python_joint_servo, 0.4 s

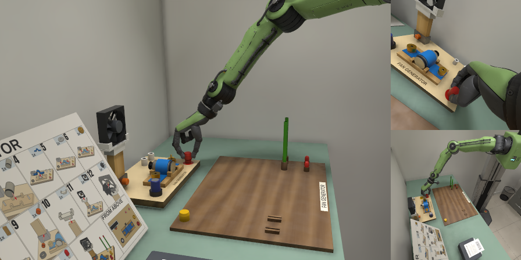R joints -60 76 60 -2 133, 170 -743 54, 6 3 -100, 45 -90 0, 16, tips 16 30 124, 24 61 125, 6 62 125, -10 43 56. Torso joints 840. Base. Camera 1007 -65 428, -76 -59 -27, -60 80 -3
arm.servo_j([-1.047, 1.334, 1.052, -0.043, 2.316])
arm.gripper.move(0.016)
arm.move_thumb(0.016, 0.030, 0.124)
arm.move_index(0.024, 0.061, 0.125)
arm.move_middle(0.006, 0.062, 0.125)
arm.move_ring(-0.010, 0.043, 0.056)
torso.move(0.840)
base.move(0.000, 0.000, 0.000)

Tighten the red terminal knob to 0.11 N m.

arm.servo_j([-1.104, 1.345, 1.146, -0.230, 2.799])
arm.gripper.move(0.001)
arm.move_thumb(0.016, 0.046, 0.119)
arm.move_index(0.022, 0.054, 0.122)
arm.move_middle(0.006, 0.052, 0.122)
arm.move_ring(-0.010, 0.042, 0.057)
